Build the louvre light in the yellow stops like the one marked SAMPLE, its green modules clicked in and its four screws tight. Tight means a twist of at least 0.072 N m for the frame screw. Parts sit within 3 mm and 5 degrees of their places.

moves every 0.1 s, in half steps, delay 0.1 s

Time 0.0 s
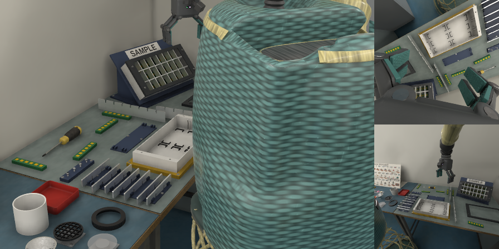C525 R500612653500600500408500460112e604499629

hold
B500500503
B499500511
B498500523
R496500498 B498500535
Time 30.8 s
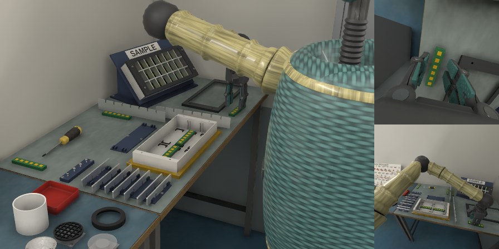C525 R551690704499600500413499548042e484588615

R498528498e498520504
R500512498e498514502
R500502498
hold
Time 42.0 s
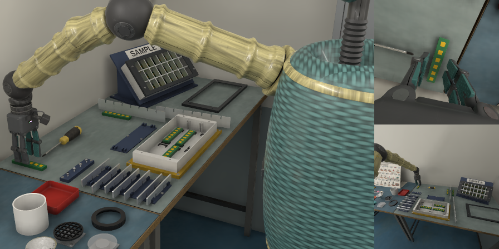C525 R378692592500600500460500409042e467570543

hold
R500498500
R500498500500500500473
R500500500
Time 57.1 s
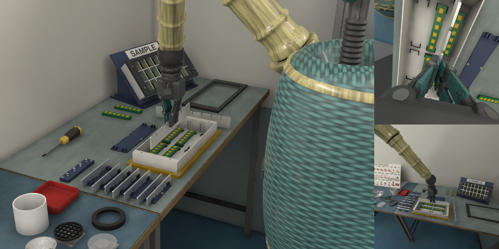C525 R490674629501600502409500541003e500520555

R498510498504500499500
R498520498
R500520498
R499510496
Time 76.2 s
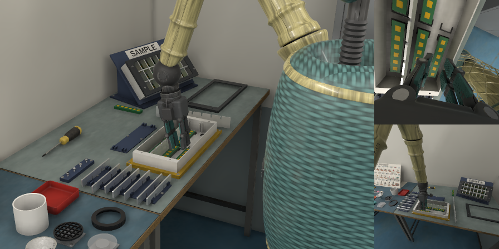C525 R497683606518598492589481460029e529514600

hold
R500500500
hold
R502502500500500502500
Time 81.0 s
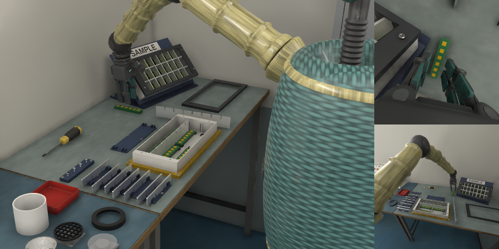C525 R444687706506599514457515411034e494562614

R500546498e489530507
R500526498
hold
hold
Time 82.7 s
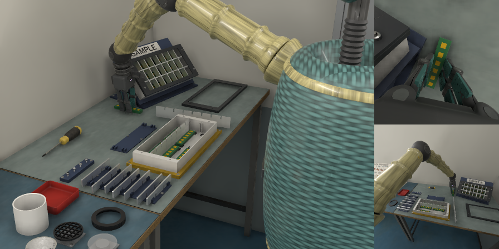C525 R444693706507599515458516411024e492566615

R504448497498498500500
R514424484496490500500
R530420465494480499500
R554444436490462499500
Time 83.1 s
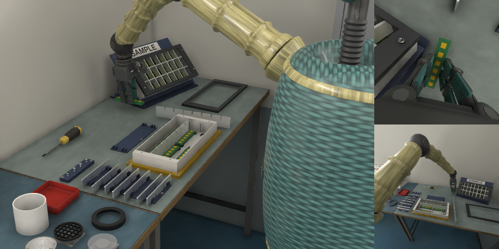C525 R448679702506599513465514407024e498552613

R577476413484444498500
R586494406482438498500
R588500404482438498500
R589500402482438498500
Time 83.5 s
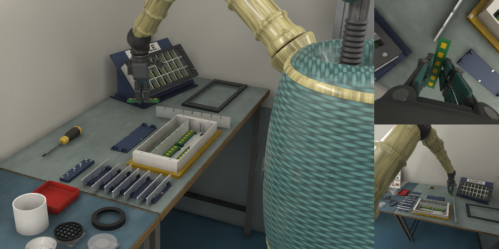C525 R466676683503600504509503400024e517533615

R589500402482438496500e583448516
R588498404483436492500e566456504
R590500404486436486500e551462494
R590500404488438484500e542464487
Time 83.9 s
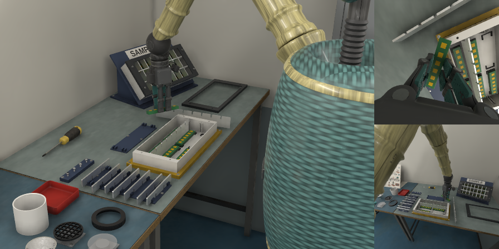C525 R486676662509599495554491416024e533522616

R590498406490438487500e535466480
R586498412490440487500
R579502419490446487500
R558508441491460489500
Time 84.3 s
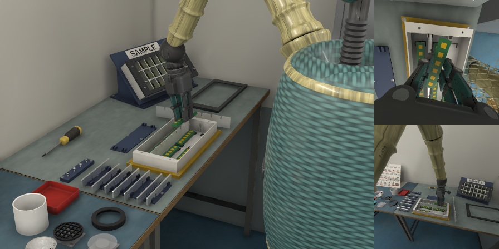C525 R504676643520598495583480448024e540515611

R537512464495476493500
R516508484497488496500
R505502493
R500500498500500500500
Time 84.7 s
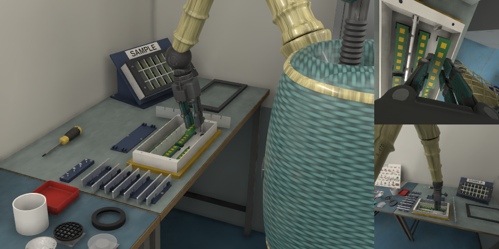C525 R509678638525597495588475459024e539515611

hold
R502502500
R506516499
R510532497502500500500
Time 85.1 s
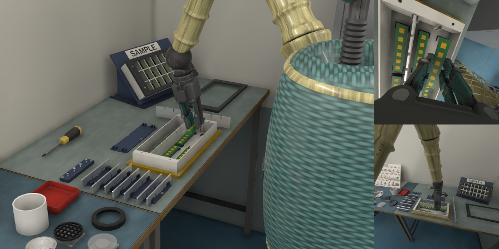C525 R510680638524597495588476459024e539516611

R512544498
R512546499
R512538499
R508526497
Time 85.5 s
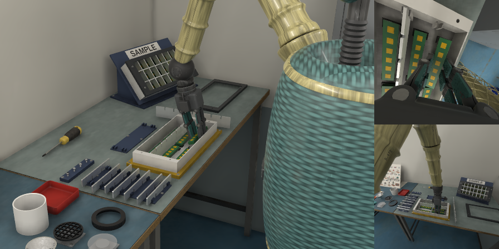C525 R512689638524597495588476459024e533521615

R503512494
R499502494
R499502496496500501500
R500504498491500505500
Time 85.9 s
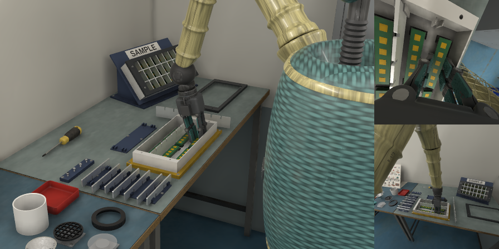C525 R513691637524597494588476459024e533523616

R500504502
R498502502498502500510
R498500500500500498505
R498500500500500500500
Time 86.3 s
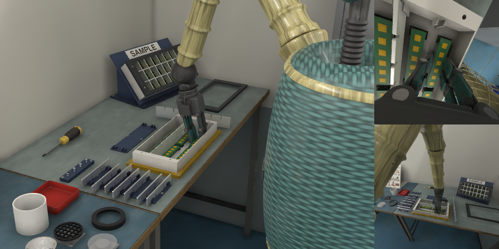C525 R512692637523597491588476460029e536523620

hold
R500496500
R498480500
R496466500
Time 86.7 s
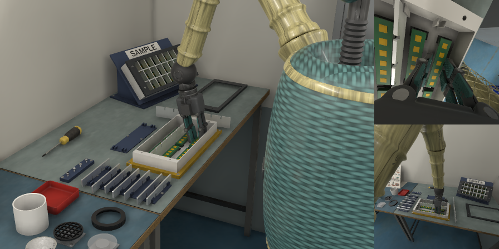C525 R512690638522597491588476459029e537522619

R498474500
hold
hold
R500500500500500500478
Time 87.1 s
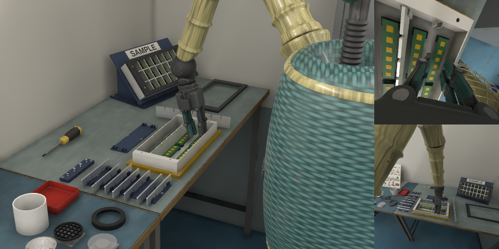C525 R512687638522597491588476459029e539520618

hold
hold
hold
R500502500502500502500
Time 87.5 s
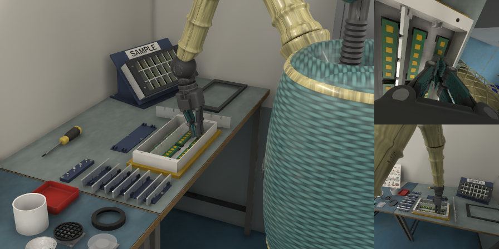C525 R512687638522597491588476459004e539520618

R506506497506500515500
R511510493511500526500
R511514493509500521500
R506520497504500513500
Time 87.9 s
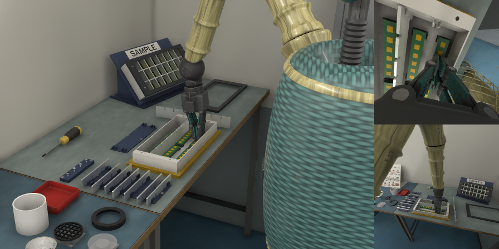C525 R514689637509600497590491458003e542519618

R500524500
R500522500
R502520500
hold
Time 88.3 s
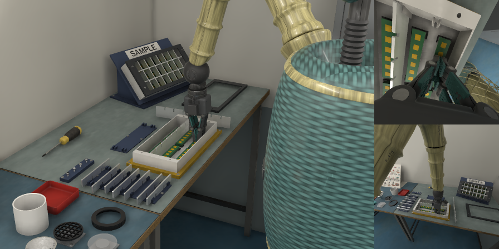C525 R514691637506600498591494459002e542520619

R502520500
hold
R502518498498500498510
R502506498
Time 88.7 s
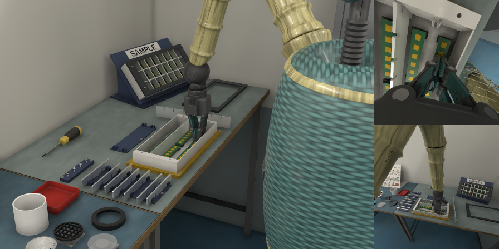C525 R514691637506600498591494459011e542520619

R502490500
R500464500
R500438502500504500500
R498434520502522500500
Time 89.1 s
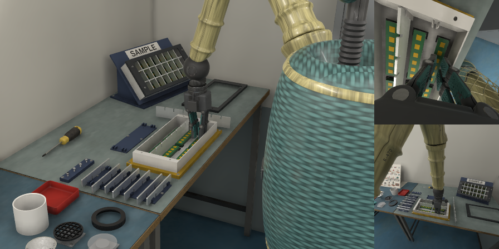C525 R514682638506600497589494455013e549515616

R495446544502542500500e527474481
R489472559500556500500
R490492565502564500507
R492500567502566502500
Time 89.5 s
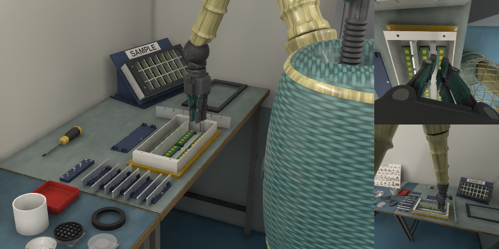C525 R512677649504600496566495425016e551512615

R492500565502566502500
R492500565504566500500
R490500567506566501500
R490500567504564500500
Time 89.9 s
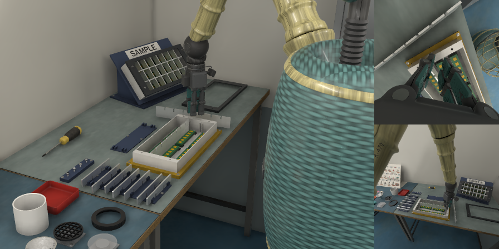C525 R510677664501600497521497402020e547516617

R494500566504564500500
R495502560504560500500
R493506554504552500500
R493514537504536500500
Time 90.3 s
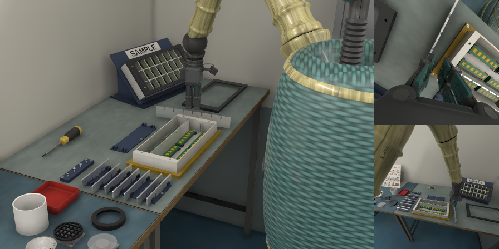C525 R508677678500600499476499403020e540520618

R497520522502522498500
hold
R500502500500502500500
hold
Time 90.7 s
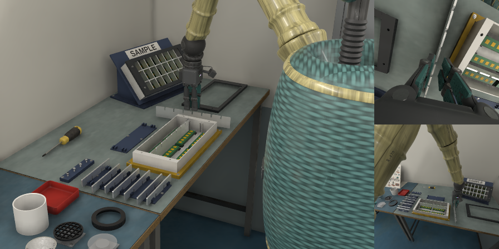C525 R508680681500600499466500406020e536523620

hold
R502518500502500500500
R506534503
R504538502
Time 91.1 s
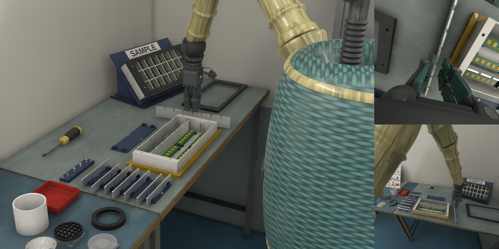C525 R509684681500600500466500406020e536525622

R502532500
R500518498
hold
R500498498
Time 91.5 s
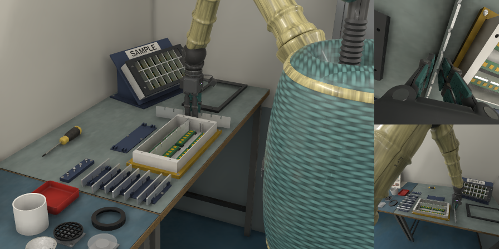C525 R509689682500600500466500406020e535528624

R500498498502500500480
R500500500e496500498
Re498502498
hold
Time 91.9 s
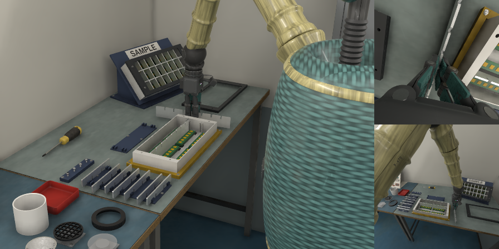C525 R509689682500600501466501406003e534528624

hold
hold
R500476498
R500452496500498500500
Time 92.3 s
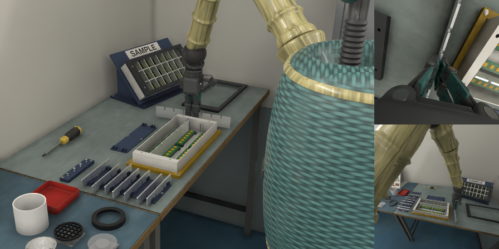C525 R509687682500600501466501406003e535527623

R498430482500488500500e519454460
R496422463498476500500e524446451
R492444438498456500500
R488478418500438498500
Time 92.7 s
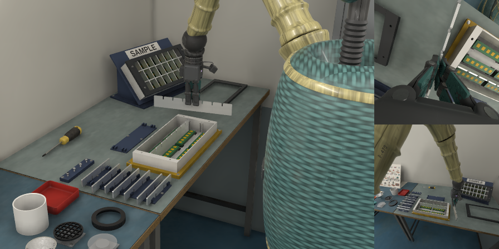C525 R508672671500600501491501400003e541516614

R487496408500432498500
R486498405498430498500
R486498404498430498500
R488498406500430500500
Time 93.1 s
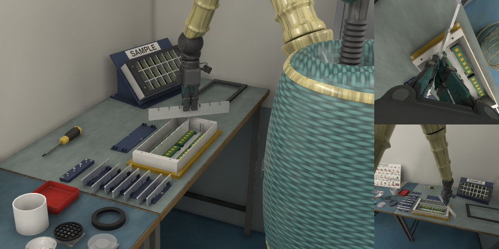C525 R505672653501600501538500407003e544511608

R488498406500432500500
R487500408498432498500
R489500414500436498500
R489500424500444500500
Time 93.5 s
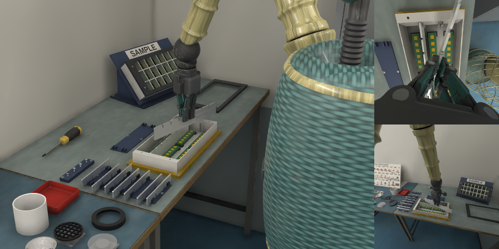C525 R502672633502600503579500439003e545507602

R493502441498458500500
R497504461498472500500
R498504482500486500500
hold
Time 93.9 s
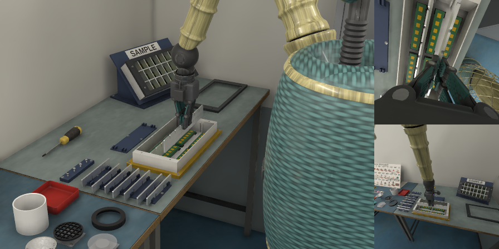C525 R501673624501600503591500459003e544506599

hold
hold
hold
hold
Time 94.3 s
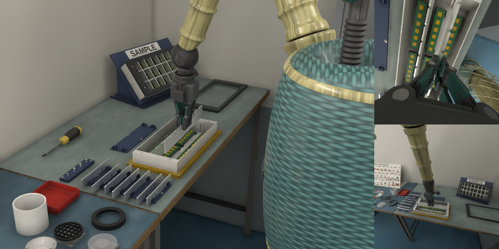C525 R501673624501600503591500459003e544506599

R498500500
hold
R500500500
hold
hold
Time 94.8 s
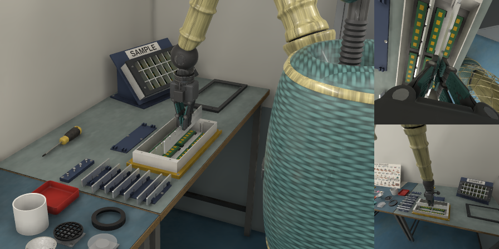C525 R501673624501600503591500459003e544506600

hold
R502504498502500500500
R502514498
R500520498
R498514498
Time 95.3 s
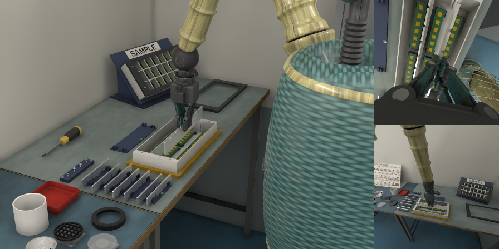C525 R501676624501600504591500459003e541507600

R497506496
R499506496496500501500
R502512500494500503500
R502518502494500503500
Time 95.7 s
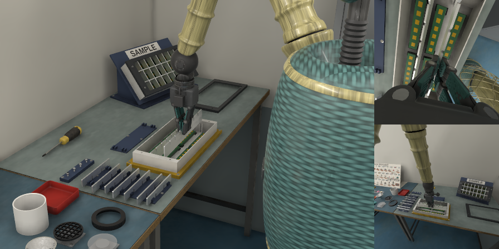C525 R501678624501600502591500459003e542509604

R502520502
R500522498
R500528498
R502532500
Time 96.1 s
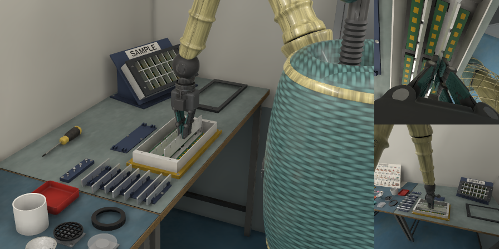C525 R501684624500600500591500459003e538513607

R502530500
R500518498
R500504498
hold
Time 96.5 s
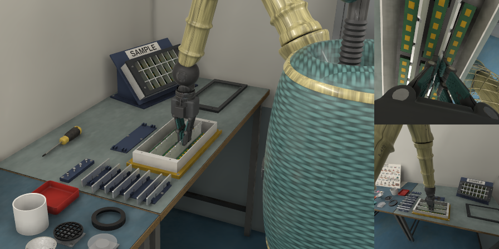C525 R501688624500600500591500459004e535516609

hold
R500500500
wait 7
R500500500500500500510
R500500500500500500507
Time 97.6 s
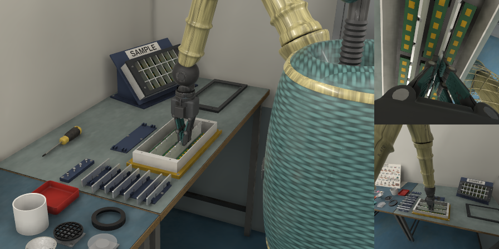C525 R501688624500600500591500459003e535516608

hold
hold
R500492498
R499466496
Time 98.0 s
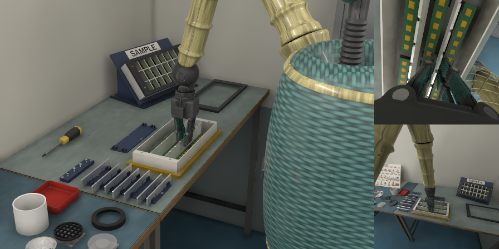C525 R501688624500600500591500459013e535515608

R494444485
R476446451
R456464416
R444484398
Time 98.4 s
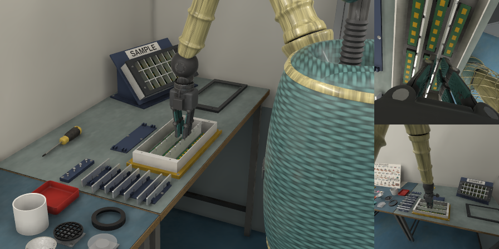C525 R498678617499600500591501459013e538508598

R443496394
R443500392
R443500392498500500500
R441500392
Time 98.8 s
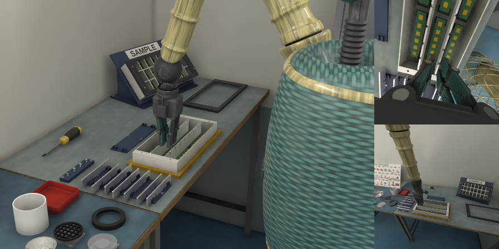C525 R483677591500600501591500459013e526507581

R443502394
R448508401e456510432
R454516416
R470526446
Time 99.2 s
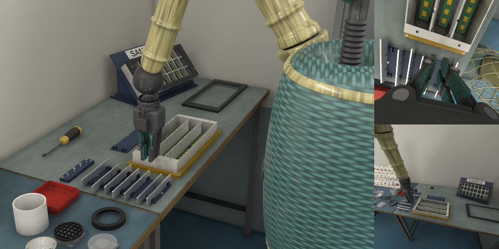C525 R472678569501600501591500459013e516509565

R485530476
R495520493
R498506498
hold
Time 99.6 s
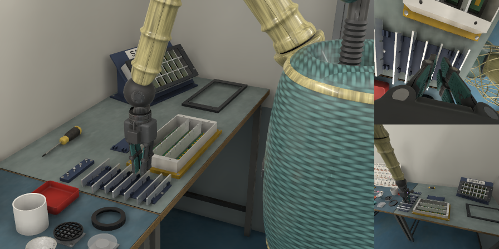C525 R470683566500600500591500459013e512512564

hold
R500516500
R500532500
R498536500
